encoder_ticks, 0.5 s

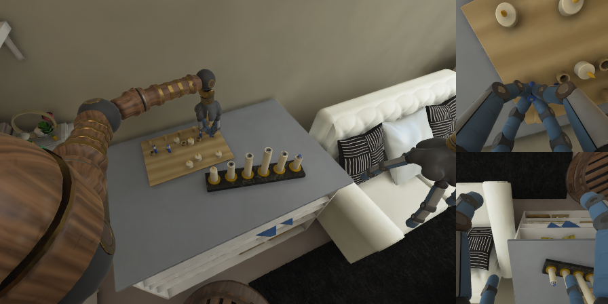R joints 68 98 -93 120 95 -83 -38, 584 -339 278, 1 -1 -100, 0 100 -1, 195, tips 0 -110 179, 109 0 179, 0 109 179, -109 0 179. L joints 50 73 -93 75 75 -83 5, 778 398 68, 0 0 -100, -93 36 0, 8, tips 0 13 178, 14 0 179, 0 -15 178, -14 0 178. Torso joints 386. Base. Head 22 50. Camera 109 29 806, 59 24 -77, 37 -93 0
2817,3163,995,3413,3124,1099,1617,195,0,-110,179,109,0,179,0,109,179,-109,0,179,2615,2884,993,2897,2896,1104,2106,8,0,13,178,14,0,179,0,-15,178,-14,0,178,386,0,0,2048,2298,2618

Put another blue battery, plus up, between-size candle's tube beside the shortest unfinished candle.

2817,3163,995,3413,3124,1099,1617,195,0,-110,179,109,0,179,0,109,179,-109,0,179,2594,2922,1020,3009,2923,1044,2239,0,0,2,172,-3,0,168,0,1,169,3,0,168,386,0,0,2048,2298,2618
